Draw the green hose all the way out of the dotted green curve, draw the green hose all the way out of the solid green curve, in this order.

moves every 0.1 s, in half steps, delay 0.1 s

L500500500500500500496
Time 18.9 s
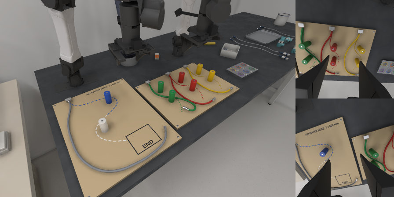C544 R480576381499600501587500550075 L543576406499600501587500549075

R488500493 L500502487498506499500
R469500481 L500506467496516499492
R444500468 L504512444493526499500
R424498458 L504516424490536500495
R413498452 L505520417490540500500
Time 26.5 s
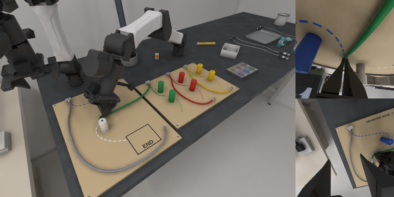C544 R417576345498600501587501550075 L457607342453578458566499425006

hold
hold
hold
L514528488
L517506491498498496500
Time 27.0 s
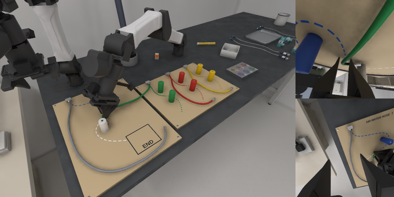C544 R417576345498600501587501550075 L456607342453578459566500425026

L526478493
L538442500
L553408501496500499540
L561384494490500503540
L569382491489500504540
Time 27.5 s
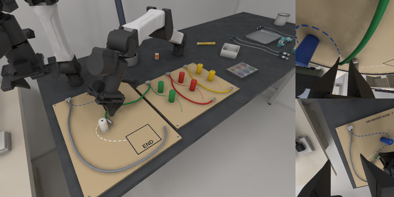C544 R417576345498600501587501550075 L463603342456580460566500425026

L573404492492500504528
L572428493
L561450497496502502500
L543466501
L525478504
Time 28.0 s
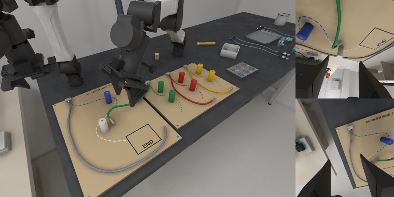C544 R417576345498600501587501550075 L480585340454577456567497426075

L512484502499500502500
hold
hold
hold
hold
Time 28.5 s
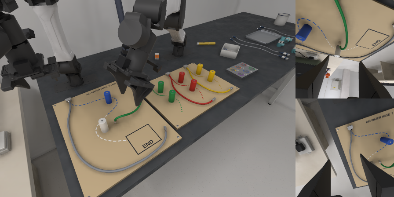C544 R417576345498600501587501550075 L483584340455578456567497426075

hold
hold
hold
hold
hold
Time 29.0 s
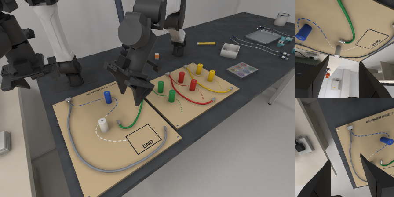C544 R417576345498600501587501550075 L483584340455578456567497426075

hold
hold
hold
hold
hold
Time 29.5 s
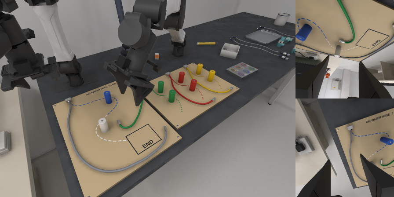C544 R417576345498600501587501550075 L483584340455578456567497426075

hold
hold
hold
hold
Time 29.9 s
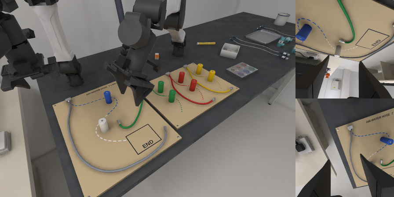C544 R417576345498600501587501550075 L483584340455578456567497426075

hold
hold
hold
hold
hold
hold
hold
hold
hold
hold
L500484503
done
